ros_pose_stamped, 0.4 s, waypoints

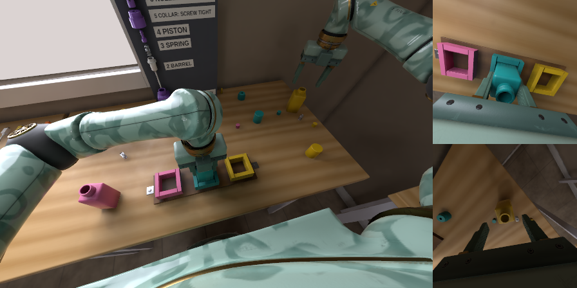R 556 -469 137, 0 1 -100, -52 -86 -1, 72. L 338 -29 68, 0 0 -100, -1 -100 0, 45. Base. Camera 160 -19 444, 55 -14 -82, -25 -97 0
right_pose: {position: {x: 0.5556, y: -0.4694, z: 0.1366}, orientation: {x: -0.963, y: 0.268, z: 0.001, w: 0.003}}
right_gripper: {position: 0.0720}
left_pose: {position: {x: 0.3380, y: -0.0291, z: 0.0683}, orientation: {x: 1.000, y: -0.003, z: -0.001, w: 0.002}}
left_gripper: {position: 0.0451}
base: {forward: 0.0000, left: 0.0000, turn_left: 0.000}

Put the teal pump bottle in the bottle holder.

right_pose: {position: {x: 0.5558, y: -0.4695, z: 0.1188}, orientation: {x: -0.958, y: 0.286, z: 0.002, w: 0.008}}
left_pose: {position: {x: 0.3385, y: -0.0292, z: 0.0678}, orientation: {x: 1.000, y: -0.003, z: -0.002, w: 0.002}}
left_gripper: {position: 0.0681}
base: {forward: 0.0000, left: -0.0001, turn_left: 0.000}
